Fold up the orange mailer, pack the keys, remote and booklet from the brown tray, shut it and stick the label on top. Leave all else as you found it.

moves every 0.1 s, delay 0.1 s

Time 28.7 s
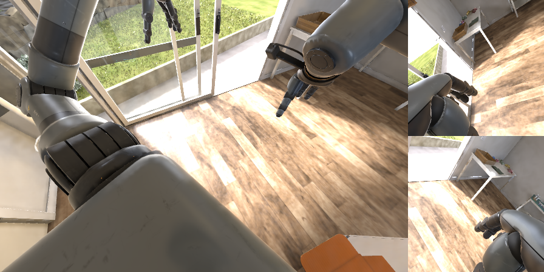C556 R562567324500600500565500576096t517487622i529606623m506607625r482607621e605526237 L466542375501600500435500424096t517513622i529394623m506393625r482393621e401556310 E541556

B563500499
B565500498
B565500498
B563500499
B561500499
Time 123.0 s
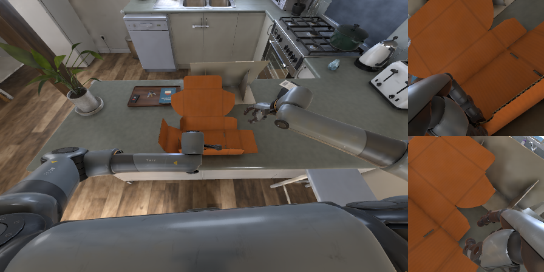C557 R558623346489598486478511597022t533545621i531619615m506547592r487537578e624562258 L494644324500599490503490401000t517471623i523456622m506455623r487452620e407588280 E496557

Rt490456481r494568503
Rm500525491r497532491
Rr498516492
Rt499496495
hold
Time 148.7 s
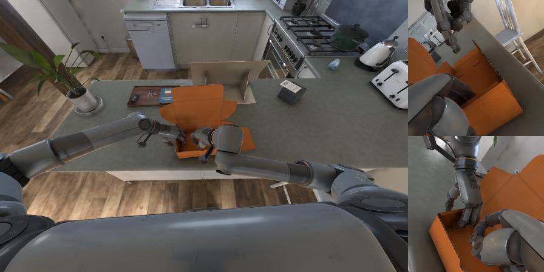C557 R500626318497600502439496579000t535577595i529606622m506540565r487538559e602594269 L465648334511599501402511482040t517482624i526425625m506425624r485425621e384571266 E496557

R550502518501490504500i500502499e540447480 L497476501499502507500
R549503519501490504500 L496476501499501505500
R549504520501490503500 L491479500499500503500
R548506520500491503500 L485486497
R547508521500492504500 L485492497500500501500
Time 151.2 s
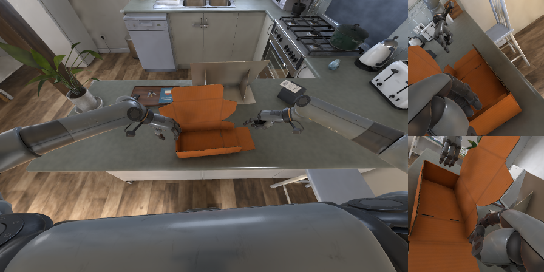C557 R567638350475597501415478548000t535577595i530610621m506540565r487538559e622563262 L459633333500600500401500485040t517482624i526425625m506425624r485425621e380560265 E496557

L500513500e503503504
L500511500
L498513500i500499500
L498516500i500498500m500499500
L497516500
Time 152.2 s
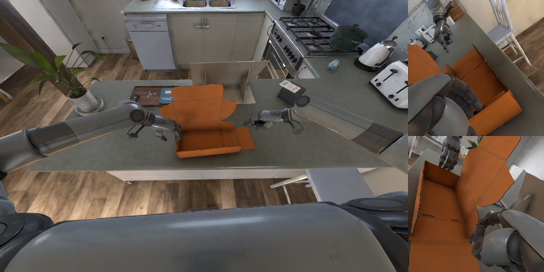C557 R567638350475597501415478548000t535577595i530610621m506540565r487538559e622563263 L459637334503600501401503485038t517482624i526428623m506427623r485425621e381562267 E496557

R502528532502490500500 Li501494503
R490525537501492500500 Li501493502m500494502
R477516534500496500500
R472510519
R473508501501500499500e497502504 Li501492501
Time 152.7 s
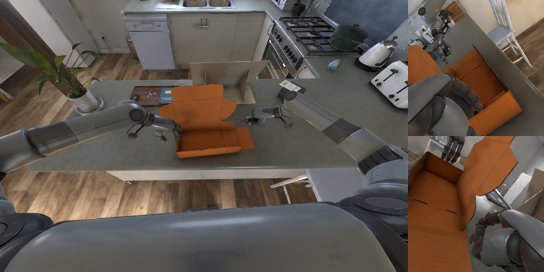C557 R563648363474597500410476537000t535577595i530610621m506540565r487538559e611577277 L459636334503600501401503485038t517482624i526428625m506427624r485425621e381562267 E496557

R479506484 Li501492501m500493502
R484503474 Li501492501
R483502471499501500500 Li501492501
R478501474498503500500
R473501479496507499500 Li501491501
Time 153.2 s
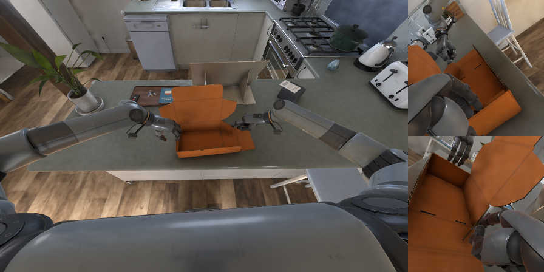C557 R551650354475597501410477537000t535577595i530610621m506540565r487538559e614575272 L459636334503600501401503485039t517482624i526426625m506426624r485425621e381562267 E496557

R470501483495511499500 Lm500493502
R468501488494514499500e503488504
R468500494492515500500 Li501490501m500493502
R467499502492515500500i500501500 Lm500493502
R467499509492514500500
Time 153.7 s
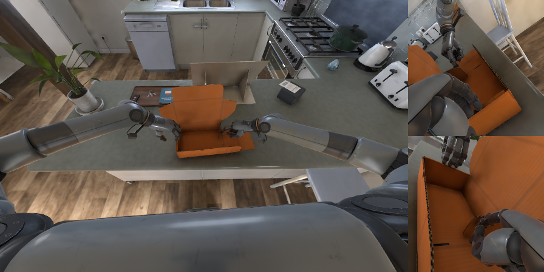C557 R535650344477597496420483558000t535577595i529609621m506540565r487538559e617570271 L459636334503600501401503485040t517482624i526426624m506425624r485425621e381562267 E496557

R474499515494511500500 Lm500492502
R483501518497506500500
R491502514i500502499
Lm500493502
L499516500
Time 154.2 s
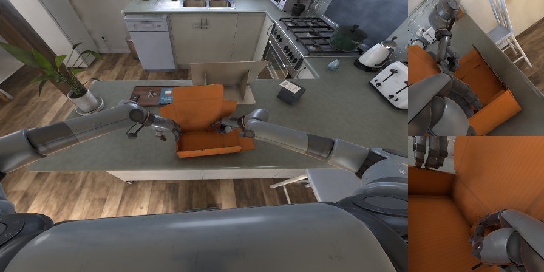C557 R523649349476597491430489570000t535577595i529610621m506540565r487538559e611578276 L459636334503600501401503485041t517482624i526425624m506425624r485425621e381562267 E496557

hold
Li501490502
hold
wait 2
R501502504 Lm500494502
R501503506
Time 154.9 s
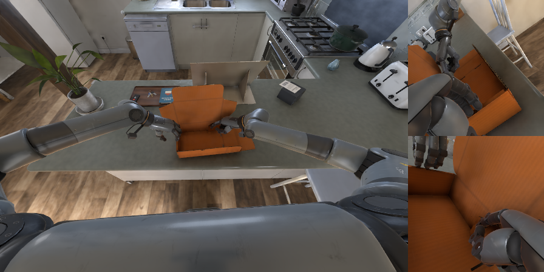C557 R523649349476597492430489570000t535577595i530610621m506540565r487538559e611578276 L459636334503600501401503485041t517482624i526425625m506424625r485425621e381562267 E496557

R501503507 Li501490501
Lm500495502
hold
hold
R516503493502495500500i500500499 Li501490500
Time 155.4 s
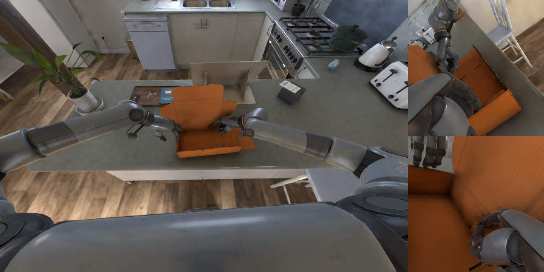C557 R523649350476597492430489570000t535577595i530611620m506540565r487538559e611578276 L459636334503600501401503485041t517482624i526425625m506424625r485425621e381562267 E496557

R532504484505489500500i500499500
R537505489507486501500
R536505500508485501500 Lm500495502
R535503510507484501500
R535502511506484501500 Li501490501
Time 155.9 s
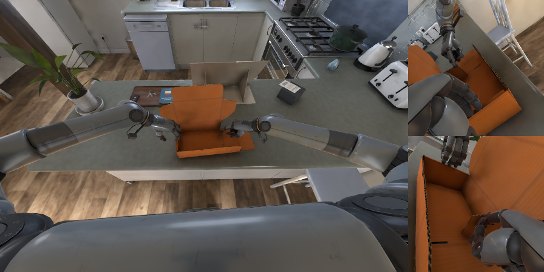C557 R540650346477597499417481552000t535577595i530610620m506540565r487538559e617569272 L459636334503600501401503485040t517482624i526425624m506425624r485425621e381562267 E496557

R539501499504487501500
R544501485501492500500
R546500477499497498500
R543500474498499497500
R532499466499500499500
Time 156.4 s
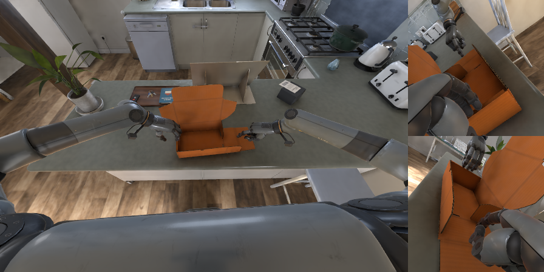C557 R562650339478597500409479537000t535577595i529610620m506540565r487538559e622566263 L459636334503600501401503485041t517482624i526425624m506425624r485425621e381562267 E496557

R517500460500500501500e511473474
R499503463500500502500e507477482
R484505474499500503500e503490490
R477506494 Li501490502m500495503
R477505513
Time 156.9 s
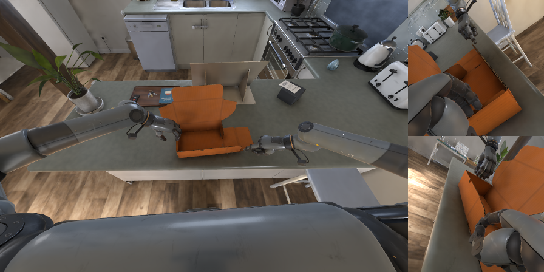C557 R564650321475597501410477537000t535577595i529610620m506540565r487538559e627555252 L459637334503600501401503485041t517482624i526425624m506425624r485425621e381562267 E496557

R480502527
R483500534500500500500
R480500533501499500500 Li501489501
R474500529501497499500i500501500
R470500523502492499500
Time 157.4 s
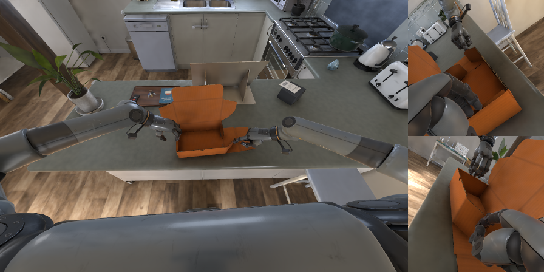C557 R553650334475597501409476535000t535577595i529609621m506540565r487538559e623564260 L459636334503600501401503485040t517482624i526426625m506425625r485425621e381562267 E496557

R469500519504487499500e487514524
R470500513505484498500i500502499
R472500508504483498500i500503499
R474501501503483498500
R475502495502483498500
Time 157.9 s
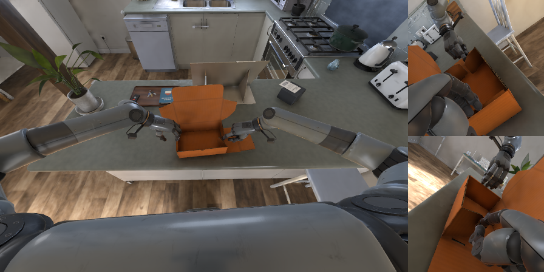C557 R536649340478597501403478507000t535577595i529609621m506540565r487538559e616572272 L459636334503600501401503485040t517482624i526426625m506425625r485425621e381562267 E496557

R480502488501488498500i500502499
R487503486500494499500 Lm500495502
R494503491499498500500 Li501488501
Ri500501500 Li501488500
hold
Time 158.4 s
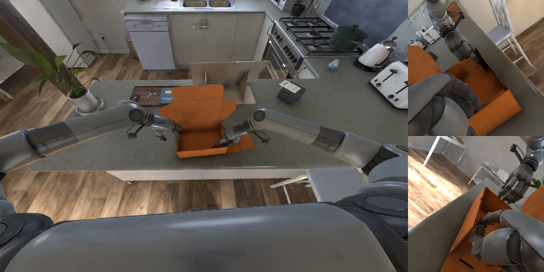C557 R529650333480598500402480492000t535577595i530611620m506540565r487538559e613574276 L459636334503600501401503485041t517482624i526425625m506425625r485425621e381562267 E496557

hold
R512501515499506501500 Li501492500
R523500524499513501500 Li499507500m500492504
R526500519498516502500i500499500 Li499510500m500490505
R525501509497517502500 Li499509500m500489505
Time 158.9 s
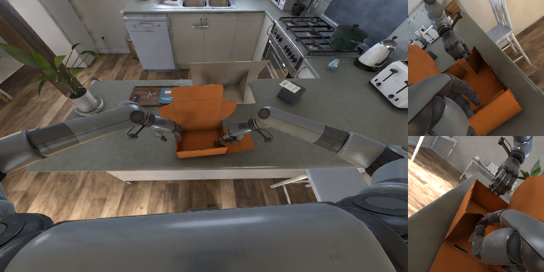C557 R535649339478598501402478505000t535577595i530612620m506540565r487538559e614574274 L459637334502600502401503485042t517482624i527418625m506428622r485425621e381562267 E496557

R525502500497517502500i500499500e514486482 Lm500488505
R527502497496516502500e514484481 Li500505499m500487505
R531501506496511501500e508490489 Li499506499m500486506
R535499519497505499500 Li499507499m500485506
R535496524500495498500 Lm500484506
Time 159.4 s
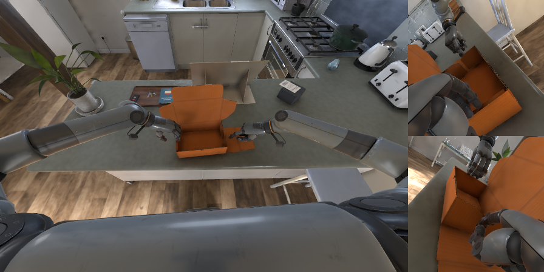C557 R551649341476597501408477531000t535577595i530610620m506540565r487538559e620567266 L459637334502600502401503485040t517482624i526422625m506429623r485425621e381562267 E496557

R534494522502487496500 Li499507500m500483506
R531494520503484495500 Lm500483505
R525496519503484495500 Lm500482505
R502505517502485495500 Li499507499m500481505
R480512514502486495500
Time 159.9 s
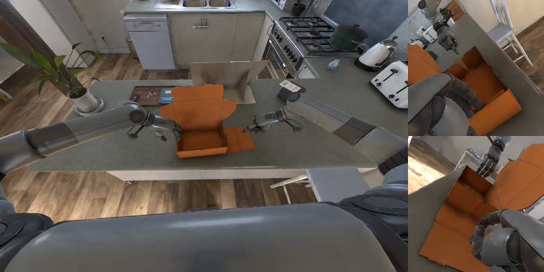C557 R567646351483598501402483507000t535577595i530610620m506540565r487538559e617569272 L459637334502600502401503485040t517482624i526423625m506428624r485425621e381562267 E496557

R481510508501492496500 Lm500480505
R493504504 Li499508499m500479505
Lm500478505
R500502502
Lm500477504
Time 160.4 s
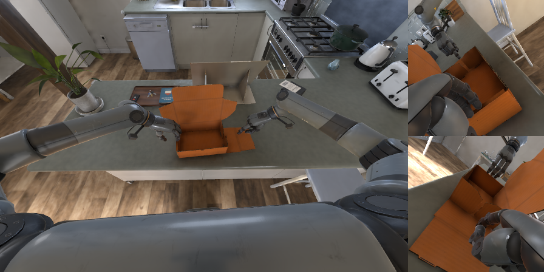C557 R561649353487599501401487497000t535577595i530610620m506540565r487538559e612573278 L459637334503600502401503485040t517482624i526423625m506428624r485425621e381562267 E496557

Rt500494508i500499501 Li499509498
Rt497473523i500498502m500501503r500500501 Lm500476504
Rt490436531i500496503m500502507r500501504 Li499510498m500476504
Rt486425521i500496502r500501505 Lm500475504
Rt485438506i500496502m500501506
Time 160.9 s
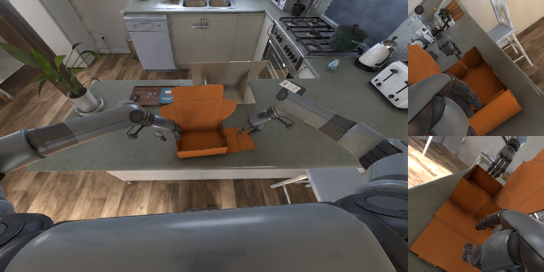C557 R561649353487599501401487497020t530538623i529608622m506541569r487538561e612573278 L459637334503600502401503485040t517482624i526424625m506427624r485425621e381562267 E496557

Rt490463496m500502504r500502504 Li499510499m500474504
hold
Rt498493498 Li499511499
R500503503t499505501i500497501 Lm500474503
R500508502t499511501i499492501 Li499512498m500473503
